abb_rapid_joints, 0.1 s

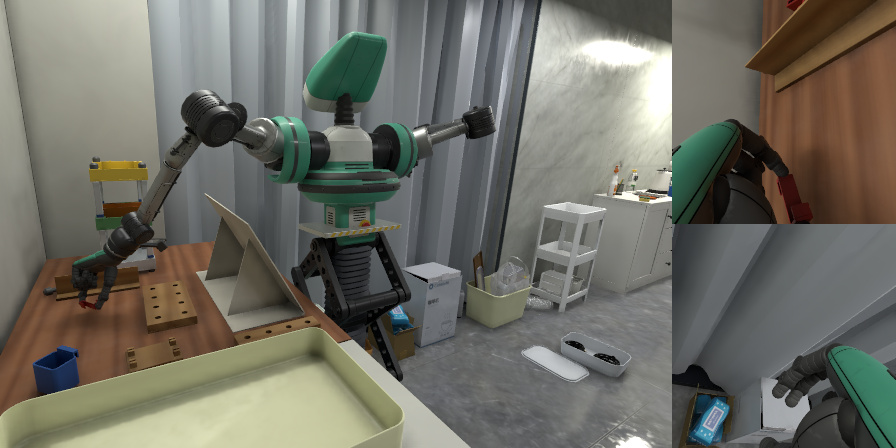R joints 65 137 -61 128 -85 47 -153, 303 -524 296, 1 0 -100, 91 -41 1, 36, tips 15 21 124, 24 73 126, 6 73 126, -10 40 66, -21 39 60. L joints 66 134 -121 105 2 -17 80, 32 719 45, -29 34 -89, -81 -58 4, 29, tips 16 -15 124, 15 -73 125, 6 -45 63, -10 -43 56, -22 -42 51. Torso joints 273. Base. Camera -981 639 479, 83 -51 -25, -51 -86 4
T_ROB_R: MoveAbsJ [65.0,136.6,-61.1,127.9,-84.9,47.3,-153.1], vmax, fine, tool0;
T_ROB_R: g_MoveTo 36.1;
T_ROB_R: Set_thumb [15.1,21.5,124.3];
T_ROB_R: Set_index [23.6,72.6,125.8];
T_ROB_R: Set_middle [5.9,72.6,125.7];
T_ROB_R: Set_ring [-9.5,40.4,65.5];
T_ROB_R: Set_little [-21.3,39.0,59.7];
T_ROB_L: MoveAbsJ [66.0,134.2,-120.6,105.0,1.7,-17.4,80.3], vmax, fine, tool0;
T_ROB_L: g_MoveTo 29.1;
T_ROB_L: Set_thumb [16.2,-14.8,124.2];
T_ROB_L: Set_index [14.7,-73.2,125.4];
T_ROB_L: Set_middle [6.5,-44.7,62.6];
T_ROB_L: Set_ring [-9.8,-43.2,56.2];
T_ROB_L: Set_little [-21.9,-41.6,51.2];
Set_torso [273.4];
Set_base [0.0,0.0,0.0];

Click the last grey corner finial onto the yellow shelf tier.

T_ROB_R: MoveAbsJ [65.0,136.6,-61.0,128.0,-84.9,47.3,-153.1], vmax, fine, tool0;
T_ROB_R: g_MoveTo 35.9;
T_ROB_R: Set_thumb [15.0,21.7,124.3];
T_ROB_R: Set_index [24.2,73.0,125.7];
T_ROB_R: Set_ring [-9.6,40.3,65.5];
T_ROB_R: Set_little [-21.2,39.1,59.8];
T_ROB_L: MoveAbsJ [68.3,133.8,-122.3,104.0,0.5,-17.3,80.3], vmax, fine, tool0;
T_ROB_L: g_MoveTo 13.9;
T_ROB_L: Set_thumb [16.8,-26.0,123.0];
T_ROB_L: Set_index [15.9,-63.0,123.6];
T_ROB_L: Set_middle [6.5,-44.7,62.5];
T_ROB_L: Set_ring [-10.0,-42.6,55.7];
T_ROB_L: Set_little [-21.6,-41.7,51.2];
